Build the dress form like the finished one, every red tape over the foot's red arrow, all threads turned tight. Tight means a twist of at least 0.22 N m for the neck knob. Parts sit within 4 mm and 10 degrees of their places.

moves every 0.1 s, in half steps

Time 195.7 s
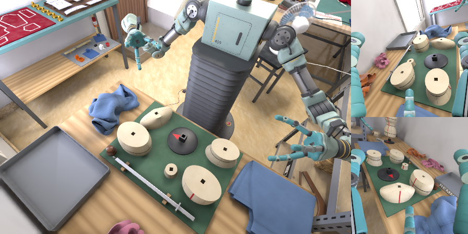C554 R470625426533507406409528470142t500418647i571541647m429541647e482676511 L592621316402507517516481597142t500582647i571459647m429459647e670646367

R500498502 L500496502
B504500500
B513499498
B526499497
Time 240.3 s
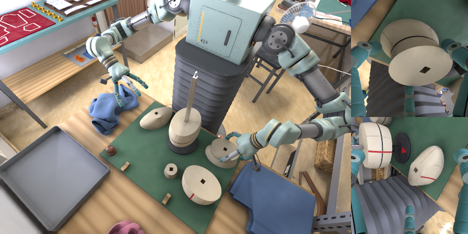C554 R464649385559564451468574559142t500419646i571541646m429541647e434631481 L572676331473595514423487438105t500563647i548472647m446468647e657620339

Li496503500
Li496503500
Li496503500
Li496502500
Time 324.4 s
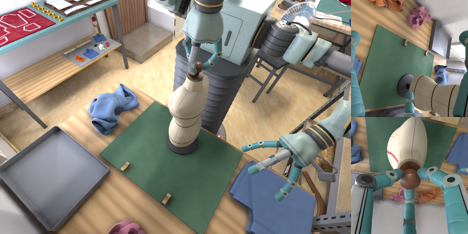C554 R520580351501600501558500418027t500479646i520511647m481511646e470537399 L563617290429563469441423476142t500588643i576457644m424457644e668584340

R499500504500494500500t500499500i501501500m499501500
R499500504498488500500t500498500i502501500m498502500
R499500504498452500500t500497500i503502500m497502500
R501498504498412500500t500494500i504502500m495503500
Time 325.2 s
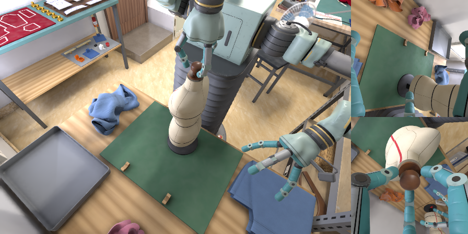C554 R520580352501600501598499481042t500471646i525515647m475515646e470535400 L563617291429563469441423476142t500588643i576457644m424457644e668584340

R499496504498358500500
R499498504498358500500
R499496504498358500500
R499496504498358500500
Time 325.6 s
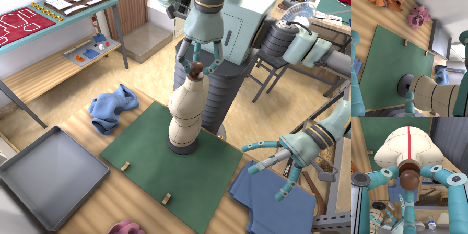C554 R520580352501600501584499555042t500471646i526515647m475515646e471533401 L563617290429563469441423476142t500588643i576457644m424457644e668584340

R499496504498356500500
R499498504498356500500e503502497
R501498504498356500500
R501498504498358500500
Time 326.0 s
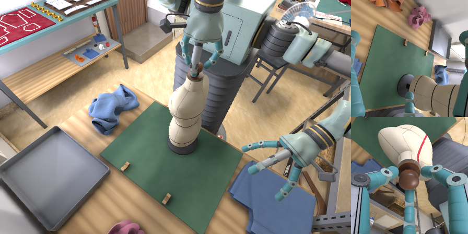C554 R520580352501600500521500598042t500471646i526515647m475515646e471532401 L563617290429563469441423476142t500588643i576457644m424457644e668584340

R501498504498358500500
R499496504498358500500
R499496504498356500500
R499496504498356500500
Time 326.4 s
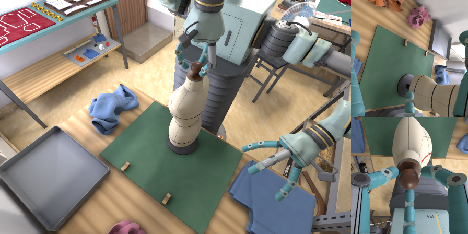C554 R520580352501600500446500584042t500471646i526515647m475515646e471531402 L563617290429563469441423476142t500588643i576457644m424457644e668584340

R499496504500356500500
R499498504500358502500
R499498504500358502500
R501498504498358500500
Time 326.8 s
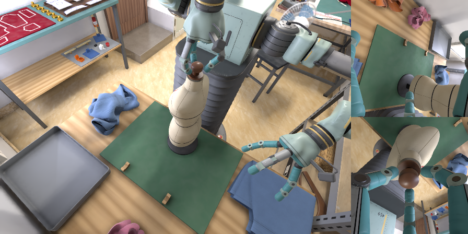C554 R520579352500600500402500522042t500471646i526515647m475515646e472530403 L563617290429563469441423476142t500588643i576457644m424457644e668584340

R501496504498356500500
R499496504500356500500
R499496504500358500500
R499498504500358500500
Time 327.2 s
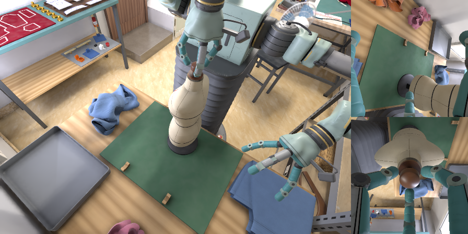C554 R520579352500600500415500447042t500471646i526515647m475515646e472529403 L563617290429563469441423476142t500588643i576457644m424457644e668584340

R501498504500358500500
R499498504500364500500
R499498504500400500500
R499498504500442500500
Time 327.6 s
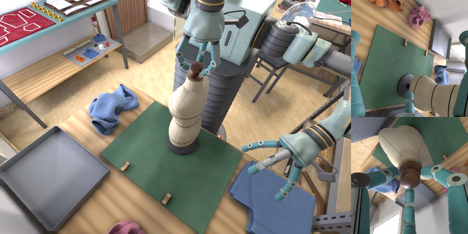C554 R520579352500600500471500404042t500471646i526515647m475515646e472529403 L563617290429563469441423476142t500588643i576457644m424457644e668584340

hold
hold
hold
hold
R499498504500502500500t500504500i496497499m503498500
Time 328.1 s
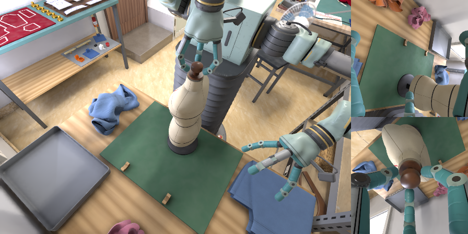C554 R520579352500600500482500402042t500471646i526515647m475515646e472529403 L563617290429563469441423476142t500588643i576457644m424457644e668584340

R499498504500504500500t500505500i495497499m504498500
Ri495497500m504498500
R499498504498506500500t500505500i496498500m504498500
R499498504498506500500t500504500i496498500m504498500
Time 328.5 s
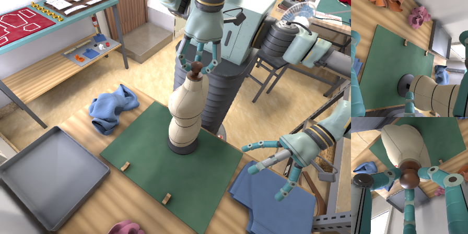C554 R520579352500600500480500402032t500477646i521512647m479512646e472529403 L563617290429563469441423476142t500588643i576457644m424457644e668584340

R499498504500514500500t500502500i499500500m504498500
R499498504500548500500t500511495i485491493m514491493
R500498502500588500500t500523487i470483480m528483481e502508492
R501498502500618500500t500532480i461478468m536478469
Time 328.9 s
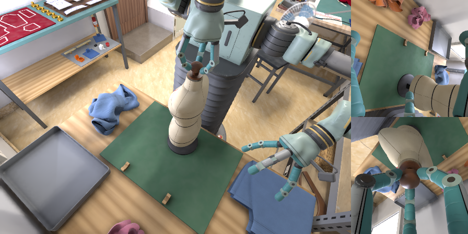C554 R520579352500600500460500408027t500479646i519510646m482512646e472529403 L563617290429563469441423476142t500588643i576457644m424457644e668584340

R501496504500634500500i462479469
R501496504500640500500t500530481m535478471
R499496504500642500500
R499496504500642500500m534477471
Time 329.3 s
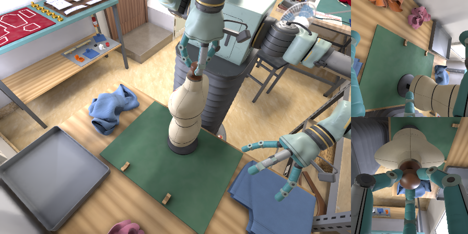C554 R520580352500600500409500459026t500480645i519511646m483512645e472530403 L563617290429563469441423476142t500588643i576457644m424457644e668584340

R499496504500642500500
R499496504500642500500
R499496504500644500500e500508494
R499496504500644500500
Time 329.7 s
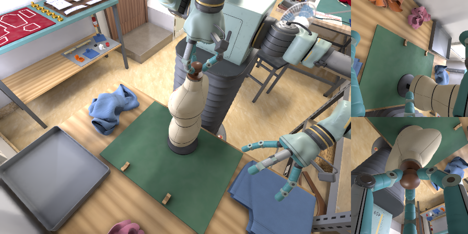C554 R520580351500600500406500535026t500480645i519511646m482512645e472530402 L563617290429563469441423476142t500588643i576457644m424457644e668584340

R499496506500644500500
R499496506500642500500
R500496506500642500500
R501496504500642500500
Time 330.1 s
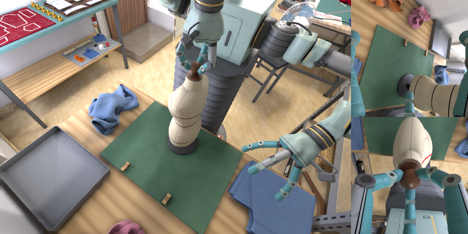C554 R520580352500600500457500591026t500480645i519511646m482512645e471531402 L563617290429563469441423476142t500588643i576457644m424457644e668584340

R501496504500642500500
R499496504500644500500e500510490
R499496504500644500500
R499496504500644500500
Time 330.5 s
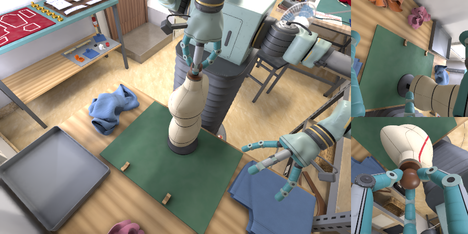C554 R520580352500600500533500594026t500480645i519511646m482512645e471532401 L563617290429563469441423476142t500588643i576457644m424457644e668584340

R499496504500642500500
R501496504500642500500
R501496504500642500500
R501496504500642500500
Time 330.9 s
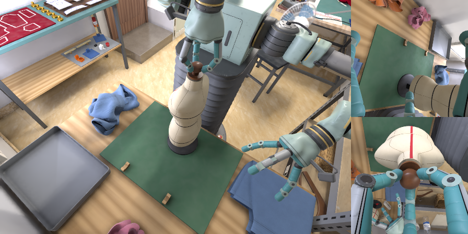C554 R520580352500600500590500544026t500480645i519511646m482512645e470533401 L563617290429563469441423476142t500588643i576457644m424457644e668584340

R499496504500642500500
R499496504500642500500e500514490
R499496504500644500500t500529482i462480469m533476471
R499496504500644500500
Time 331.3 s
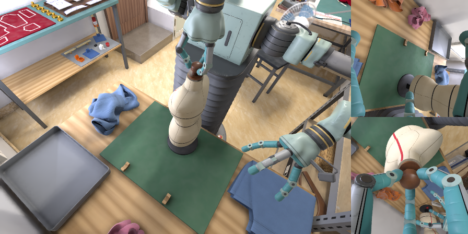C554 R520580352500600500595500469026t500480645i519511646m482512645e470535400 L563617290429564469441423476142t500588643i576457644m424457644e668584340

R499496504500636500500
R499496504500600500500t500527484i465481473m532478474
Rt500522488i471484480m526481481
Rt500521489i472485482m525482483
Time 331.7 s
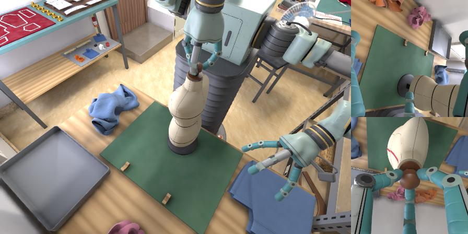C554 R520580352500600500560500420026t500480645i518511646m482511645e470536399 L563617290429563469441423476142t500588643i576457644m424457644e668584340

hold
R501496504
hold
Rt500517492i478488487m519486488
Rt500506498i492496497m507495497
R499496504500498500500t500499500i501500500m499500500
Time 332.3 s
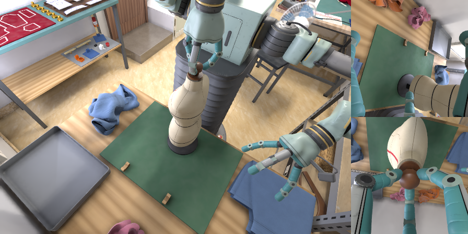C554 R520580352500600500558500419028t500479646i519511646m481511646e470536399 L563617290429563469441423476142t500588643i576457644m424457644e668584340

R499496504500496500500t500498500i502501500m499501500
R499498504500488500500t500497500i502501500m498501500
R499498504500452500500t500497500i503502500m497502500
R499498504498412500500
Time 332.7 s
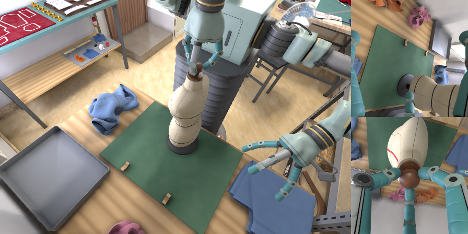C554 R520580352500600500564500423034t500475646i522513646m479513646e470536399 L563617290429563469441423476142t500588643i576457644m424457644e668584340

R499498504498380500500t500498500
R499498504500366500500t500498500i502501500m498501500
R499498504500360500500t500498500
R499498504500358500500t500498500
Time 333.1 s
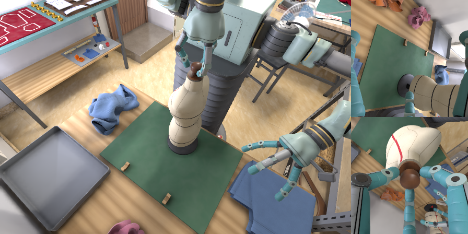C554 R520580352500600500598500480040t500472646i524514646m476514646e470534400 L563617291429563469441423476142t500588643i576457644m424457644e668584340

R501498504500358500500
R499498504500358500500m499500500
R499496504500358500500
R499496504500356500500
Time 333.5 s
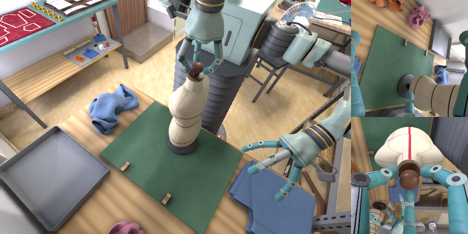C554 R520580352500600500584500555041t500471646i525514646m475514646e471532401 L563617290429563469441423476142t500588643i576457644m424457644e668584340

R499498504498356500500
R499498504498356500500
R499498504500358500500e501502496
R499498504500358500500
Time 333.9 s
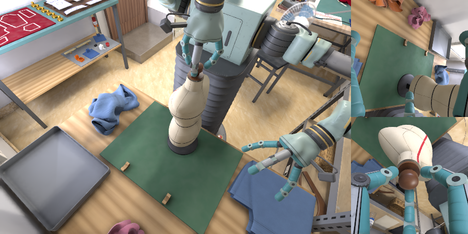C554 R520580352500600500521500598042t500471646i525514646m475514646e471531402 L563617290429563469441423476142t500588643i576457644m424457644e668584340

R501498504500358500500
R501498504500356500500
R501498504498356500500
R499496504498356500500
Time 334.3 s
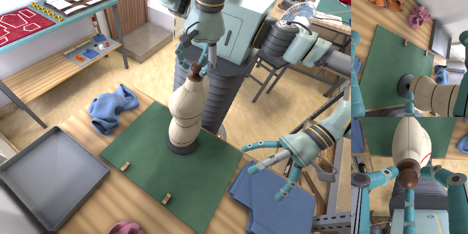C554 R520580352500600500446500584042t500471646i525514646m475514646e471531402 L563617290429563469441423476142t500588643i576457644m424457644e668584340

R499496504498358500500
R499498504500358500500
R499498504500358500500
R499498504500356500500
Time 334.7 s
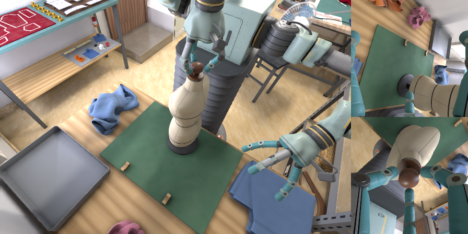C554 R520580352500600500402500522042t500471646i525514646m475514646e472530402 L563617291429563469441423476142t500588643i576457644m424457644e668584340

R499498504500356500500
R499498504500356500500
R499498504500358500500
R499498504500358500500
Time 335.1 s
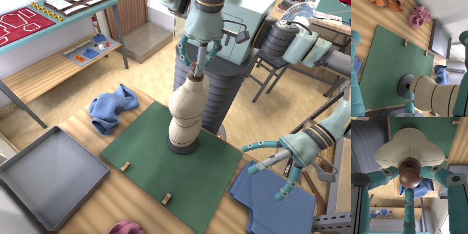C554 R520580352500600500415500447042t500471646i525514646m475514646e472529403 L563617290429563469441423476142t500588643i576457644m424457644e668584340

R499498504500358500500
R499498504500364500500
R499498504500400500500
hold
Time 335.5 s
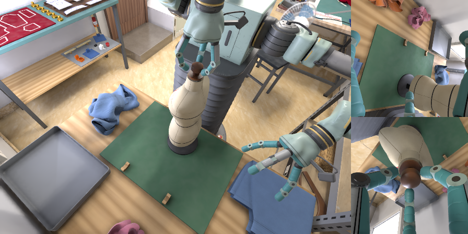C554 R520580352500600500472500404042t500471646i525514646m475514646e472529403 L563617290429563469441423476142t500588643i576457644m424457644e668584340

R501496502498476500500
hold
hold
R499498504500500500500
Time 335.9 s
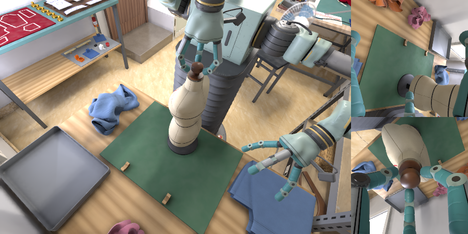C554 R520580352500600500482500402042t500471646i525514646m475514646e472529403 L563617290429563469441423476142t500588643i576457644m424457644e668584340

hold
Rt500503500i497498500m503498500
R499498504500502500500t500504500i496498500m504498500
R499498504500504500500t500504500i496498500
Rt500504500i496498500m504498500
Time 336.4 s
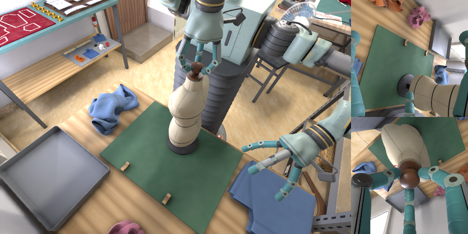C554 R520580352500600500481500402033t500475646i521512646m478513646e472529403 L563617290429563469441423476142t500588643i576457644m424457644e668584340

R499498504500504500500t500504500i496498500m504498500
R499498504500506500500t500504500i496497500m504498500
R499498504500514500500t500505498i492495497m507496497
R499498504500548500500t500518491i477487486m522487487
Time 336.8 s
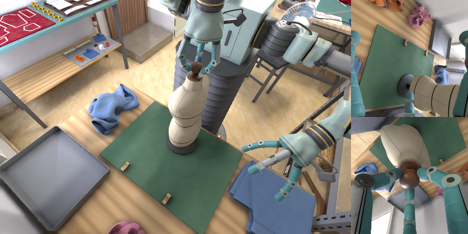C554 R520580352500600500476500403029t500478646i519511647m481512646e472529403 L563617290429563469441423476142t500588643i576457644m424457644e668584340

R499498504500588500500t500528483i465480473m534480474e500510494
R499498504500620500500t500531481i462479469m536478470
R501496504500634500500
R501496504500640500500t500529482
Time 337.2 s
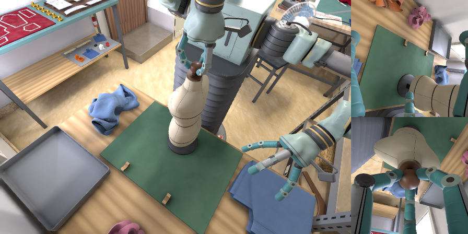C554 R520580352500600500424500435026t500480645i519510646m482511645e472530403 L563617290429563469441423476142t500588643i576457644m424457644e668584340

R501496504500642500500
R499496504498642500500i463480469
R499496504498642500500
R499496504500642500500
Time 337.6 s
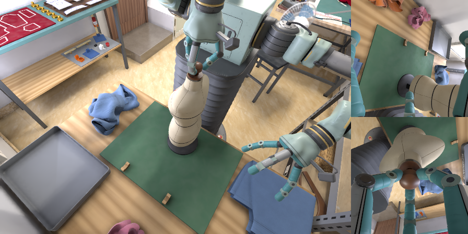C554 R520580352500600500400500506026t500480645i518510646m482512645e472530403 L563617290429563469441423476142t500588643i576457644m424457644e668584340

R499496504500644500500
R499496504500644500500
R499496504500644500500
R501496504500642500500i462481470m535477471e500510492
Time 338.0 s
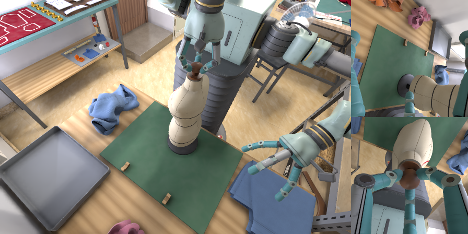C554 R520580351500600500434500575026t500480645i518510646m482512645e471531402 L563617290429563469441423476142t500588643i576457644m424457644e668584340

R499496504500642500500
R499496504500642500500
R499496504500642500500
R501496504500642500500
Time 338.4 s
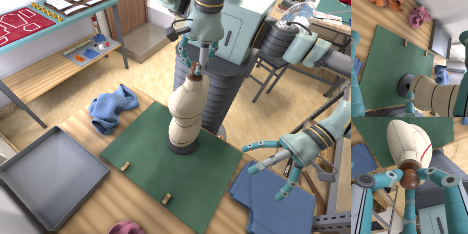C554 R520580351500600500504500600026t500480645i518510646m482511646e471532402 L563617290429563469441423476142t500588643i576457644m424457644e668584340

R500496506500644500500
R500496506500644500500
R499496504500644500500
R499496504500642500500
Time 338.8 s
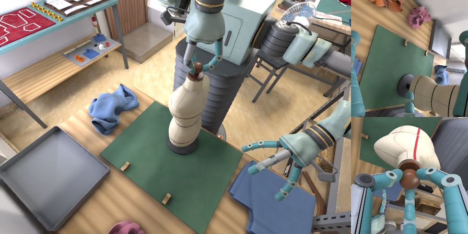C554 R520580352500600500573500568026t500480645i518510646m482511646e471532401 L563617290429563469441423476142t500588643i576457644m424457644e668584340

R499496504500642500500e500512490
R499496504500642500500
R501496504500642500500
R499496504500642500500
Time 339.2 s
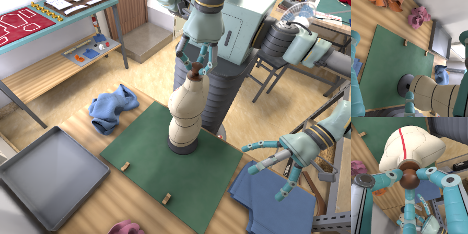C554 R520580352500600500600500497026t500480645i518510646m482511646e470534400 L563617290429563469441423476142t500588643i576457644m424457644e668584340

R499496504500644500500
R499496504500644500500
R501496504500636500500
R501496504500600500500
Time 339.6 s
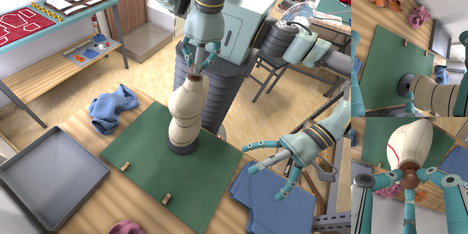C554 R520580352500600500571500429026t500480645i518510646m482511646e470535400 L563617290429563469441423476142t500588643i576457644m424457644e668584340

hold
R499496504500524500500
hold
Ri462481469m535477470
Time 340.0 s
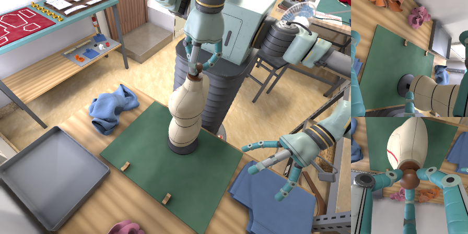C554 R520580352500600500558500418026t500480645i518510646m482511646e470536399 L563617290429563469441423476142t500588643i576457644m424457644e668584340

hold
Rt500522488i469485479m528481480
R499496504500498500500t500508497i488494495m511493495
Rt500499500i501500500m500501500
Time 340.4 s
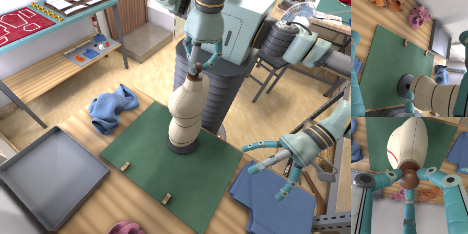C554 R520580352500600500558500419028t500479646i518511646m481511646e470536399 L563617290429563469441423476142t500588643i576457644m424457644e668584340

R499496504500496500500t500498500i502501500m499501500
R499498504500488500500t500497500i502501500m498501500
R499498504500452500500t500497500i503501500m498502500
R499498504500412500500m498502500
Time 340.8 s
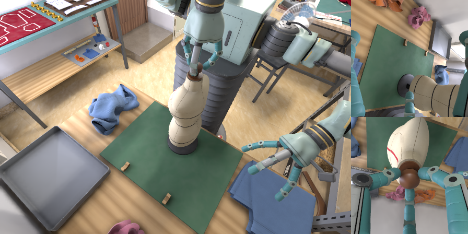C554 R520580352500600500568500427035t500475646i522512646m478513646e470535399 L563617290429563469441423476142t500588643i576457644m424457644e668584340

R499498504500380500500i503502500m498501500
R501498504500366500500t500499500
R501498504500360500500t500498500m498500500e504498499
R501498504500358500500i501501500
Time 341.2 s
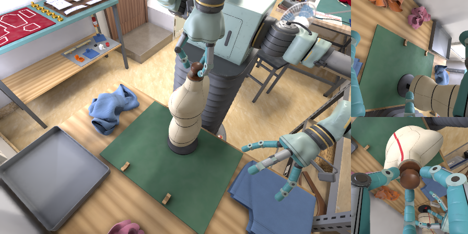C554 R520580352500600500598500480039t500473646i524514646m477514646e470534400 L563617290429563469441423476142t500588643i576457644m424457644e668584340

R499498504500358500500t500498500
R499498504500358500500t500499501
R499496504500356500500t500499501i501500500
R499496504498356500500
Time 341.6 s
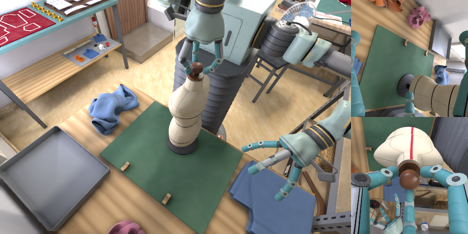C554 R520580352500600500578500563041t500471647i525514647m476514646e471533401 L563617290429563469441423476142t500588643i576457644m424457644e668584340

R499496504498356500500
R499498504498358500500
R499498504500358500500
R499498504500358500500
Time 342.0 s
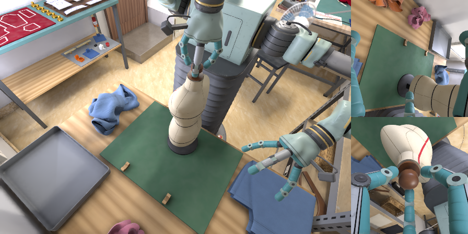C554 R520580352500600500511500599042t500471647i525514647m476514646e471532402 L563617290429563469441423476142t500588643i576457644m424457644e668584340

R499498504500356500500
R501498504500356500500
R501498504500356500500
R501498504500358500500
